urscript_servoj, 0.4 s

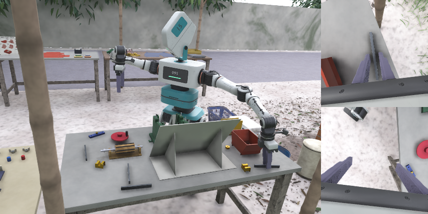R joints 112 56 -87 104 -72 108 -69, 420 -280 247, 0 0 -100, 87 50 0, 128. L joints 85 64 -101 33 89 -81 -87, 410 732 21, -12 17 -98, 83 55 0, 25. Torso joints 291. Base. Camera 1625 749 748, -80 -46 -37, -52 85 5
servoj([1.9554, 0.9794, -1.5112, 1.8076, -1.2613, 1.8826, -1.2071]) # right
rq_move(0) # right
servoj([1.4921, 1.1225, -1.7603, 0.5690, 1.5606, -1.4145, -1.5181]) # left
rq_move(205) # left
set_torso([0.291])
set_base([0.000, 0.000, 0.0000])

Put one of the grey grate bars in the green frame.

servoj([1.4914, 1.1223, -1.7596, 0.5672, 1.5610, -1.4139, -1.5196]) # left
rq_move(255) # left
